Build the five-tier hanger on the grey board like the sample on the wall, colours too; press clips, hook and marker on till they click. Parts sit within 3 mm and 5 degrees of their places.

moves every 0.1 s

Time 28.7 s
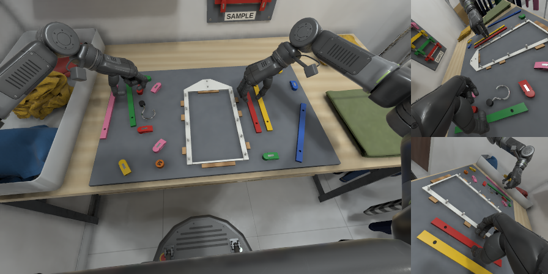C559 R540619357499600500401499488027t515526624i524568625m506568625r490540566l478539560e603568297 L438614358500600500408500461020t517479606i517430608m506456575r490460566l479461560e387573279 E495554

L476511513501513500500t500502500i500502500m500500499r500499500l500501500
L489509506501507501500t500500501m501500500
L496505502t500498500m500500501
L500501500500500501500t501496500
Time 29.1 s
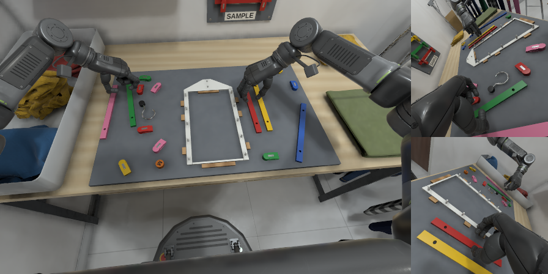C559 R540619357499600500401499488027t515526624i524568625m506568625r490540566l478539560e603568297 L431618362500600500404500472018t517478607i517432608m507456574r490459566l478461560e391574283 E495554

L500500499t500499500i500501500m499500500
Lt500498499i500503499m500500497r500500498l501499498
Lt500499500i500501500m500500499r500501500l501500500
Lt500498500i500499500m500500501
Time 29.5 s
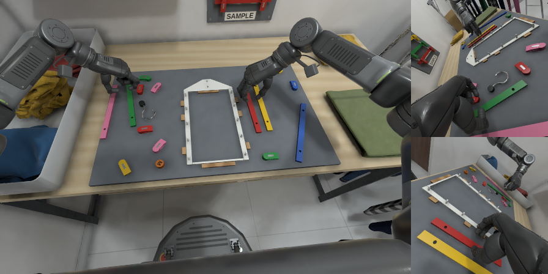C559 R540619357499600500401499488027t515526624i524568625m506568625r490540566l478539560e603568297 L431618362500600500404500472015t517475606i517433607m506457574r490460566l479461559e391574283 E495554

Lm500500502l500500501
Lm500500501
hold
L501498498
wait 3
